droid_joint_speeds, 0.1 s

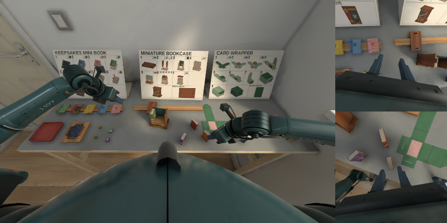R joints 69 70 -96 136 -129 61 42, 355 -208 83, 32 20 -93, 53 -85 1, 34. L joints 49 56 -49 113 -122 80 30, 503 254 157, 43 -12 -89, -28 -96 -1, 44. Torso joints 417. Base. Head 0 50. Camera 107 0 541, 65 0 -76, 0 -100 0

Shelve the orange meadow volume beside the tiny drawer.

[-0.07, -0.02, -0.04, -0.06, -0.07, -0.07, -0.04, 0.69, 0.00, 0.00, 0.00, 0.00, 0.00, 0.00, 0.00, 0.60, 0.000, 0.000, 0.000, 0.00, 0.00, 0.00]
